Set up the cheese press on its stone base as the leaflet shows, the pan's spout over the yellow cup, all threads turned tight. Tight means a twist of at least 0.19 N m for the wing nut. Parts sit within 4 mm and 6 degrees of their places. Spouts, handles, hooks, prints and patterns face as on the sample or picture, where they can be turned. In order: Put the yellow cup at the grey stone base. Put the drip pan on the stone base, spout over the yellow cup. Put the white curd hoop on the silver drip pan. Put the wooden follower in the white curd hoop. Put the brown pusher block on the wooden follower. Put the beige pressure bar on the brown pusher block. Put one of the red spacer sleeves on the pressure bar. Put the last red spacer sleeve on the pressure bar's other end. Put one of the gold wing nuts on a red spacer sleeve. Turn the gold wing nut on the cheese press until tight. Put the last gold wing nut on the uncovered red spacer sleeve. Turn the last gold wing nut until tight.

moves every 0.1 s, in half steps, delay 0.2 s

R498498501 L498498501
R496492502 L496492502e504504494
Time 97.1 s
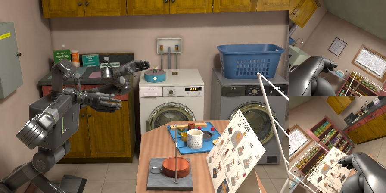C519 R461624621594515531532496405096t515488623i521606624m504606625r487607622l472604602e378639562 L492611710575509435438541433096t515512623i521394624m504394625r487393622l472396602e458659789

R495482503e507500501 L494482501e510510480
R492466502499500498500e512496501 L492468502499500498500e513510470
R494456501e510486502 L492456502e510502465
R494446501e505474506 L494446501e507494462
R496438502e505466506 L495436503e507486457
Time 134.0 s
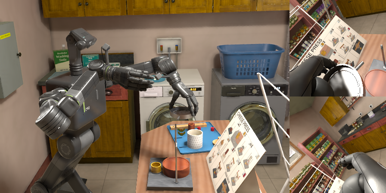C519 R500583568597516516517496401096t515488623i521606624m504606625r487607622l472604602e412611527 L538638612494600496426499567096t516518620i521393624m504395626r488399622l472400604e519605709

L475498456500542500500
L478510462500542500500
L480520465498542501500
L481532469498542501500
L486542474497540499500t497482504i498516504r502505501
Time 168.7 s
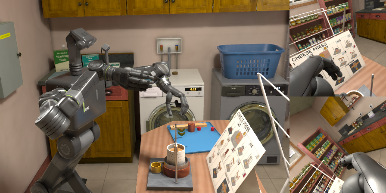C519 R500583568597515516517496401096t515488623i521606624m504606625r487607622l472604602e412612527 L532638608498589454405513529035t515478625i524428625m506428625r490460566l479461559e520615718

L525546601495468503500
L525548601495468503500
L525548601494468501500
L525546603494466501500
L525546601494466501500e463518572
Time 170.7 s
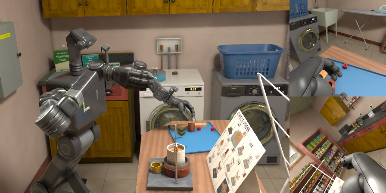C519 R500582569597516516517496401096t515488623i521606624m504606625r487607622l472604602e413612527 L562686709547579461435502424035t515478625i524428625m506428625r490460566l479461559e485627773

L505526515
hold
L499498498500500500500
hold
hold
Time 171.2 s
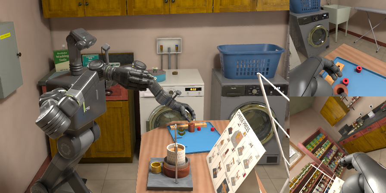C519 R500582569597516516517496401096t515488623i521606624m504606625r487607622l472604602e413612527 L564693716550579464442500419035t515478625i524428625m506428625r490460566l479461559e485627773

hold
hold
L499498494
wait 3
L499512498t500502499i500498500m500499500
L499526498t500508499i500492500m500493500e512502492
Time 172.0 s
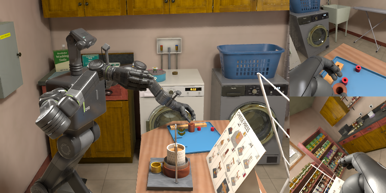C519 R500582569597516516517496401096t515488623i521606624m504606625r487607622l472604602e413612527 L564693716550579464442500419035t515478625i524428625m506428625r490460566l479461559e485628773

L499534498t500510500i500490500m500490500
L500528500m500492500
L497530499
L497526499
L497516499
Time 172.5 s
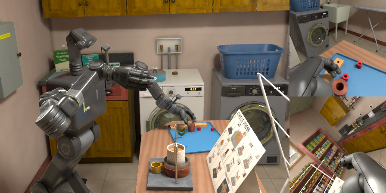C519 R500582569597516516517496401096t515488623i521606624m504606625r487607622l472604602e413612527 L564700716550579464442500419055t514488625i524418625m506418625r490460566l479461559e488629771

hold
L499498498
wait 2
Lt501494500i500505500m500505500
hold
Li500505500m500505500
Lt500496500i500505500m500505500
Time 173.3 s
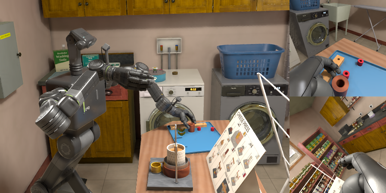C519 R500582569597516516517496401096t515488623i521606624m504606625r487607622l472604602e413612527 L564702716550579464442500419051t515486625i524420625m506420625r490460566l479461559e488630771

Lt500496500i500505500m500505500
Lt500496500i500505500m500505500
Lt500496500i500504500m500505500
Lt500495500i500504500m500505500
Lt499500500i500504500m500499500
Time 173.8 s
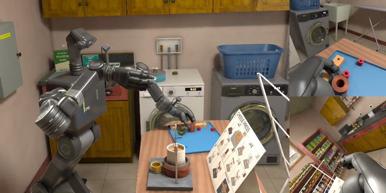C519 R500582569597516516517496401096t515488623i521606624m504606625r487607622l472604602e413612527 L564702716550579464442500419038t515480625i524428625m506428625r490460566l479461559e488630771

Lt500495499i500501500m500501499
Lt500489497i499503499m500504498r500499498l500499498
Lt501484497i499505499m500507498r500500497l501500497
Li499507498l501499497
Lt501486497m499508498r500500497l501499497
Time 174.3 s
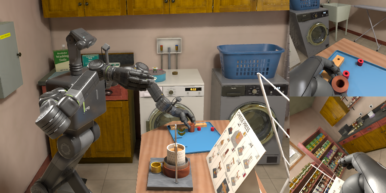C519 R500582569597516516517496401096t515488623i521606624m504606625r487607622l472604602e413612527 L564702716550579464442500419034t515478624i524429625m507428625r490459564l479461558e488630771

Lr500500497
Ll500500498
Lr500500497l500500498
L499494498
L501474493500504500500r500499497l500499498
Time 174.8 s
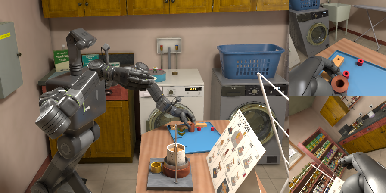C519 R500582569597516516517496401096t515488623i521606624m504606625r487607622l472604602e413612527 L564702716550579464442500419034t515478624i524430625m506429625r490460560l479460554e488630771

L503454483500510500500
L509448454500520500500
L515454423500528500500r500499498l500499499
L517460399500532500500
L519460394499534498500
